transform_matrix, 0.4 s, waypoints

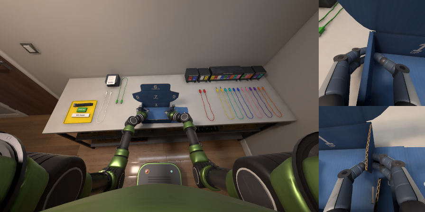R 593 -90 828, 72 12 -68, 11 -99 -6, 0, tips 0 -8 145, 12 8 147, -12 5 144. L 605 142 843, 83 9 -56, 7 -100 -6, 10, tips 0 12 143, 12 -15 146, -12 -15 146. Base. Head 0 58. Camera 100 -1 1695, 53 0 -85, 0 -100 0
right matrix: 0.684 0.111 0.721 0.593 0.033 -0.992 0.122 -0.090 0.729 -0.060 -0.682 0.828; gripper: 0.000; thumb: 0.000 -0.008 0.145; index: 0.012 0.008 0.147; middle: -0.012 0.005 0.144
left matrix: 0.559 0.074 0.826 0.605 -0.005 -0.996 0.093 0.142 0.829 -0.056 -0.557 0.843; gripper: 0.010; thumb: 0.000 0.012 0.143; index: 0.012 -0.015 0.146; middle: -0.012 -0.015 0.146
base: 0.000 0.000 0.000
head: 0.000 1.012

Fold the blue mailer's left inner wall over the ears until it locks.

right matrix: 0.664 0.121 0.738 0.589 0.038 -0.991 0.129 -0.092 0.747 -0.058 -0.663 0.822; thumb: 0.000 0.009 0.136; index: 0.012 0.000 0.144; middle: -0.012 -0.009 0.137
left matrix: 0.530 0.022 0.848 0.589 0.018 -1.000 0.014 0.142 0.848 0.008 -0.530 0.811; gripper: 0.000; thumb: 0.000 0.010 0.142; index: 0.012 -0.011 0.145; middle: -0.012 -0.010 0.145
base: 0.000 0.000 -0.001
head: 0.003 1.011
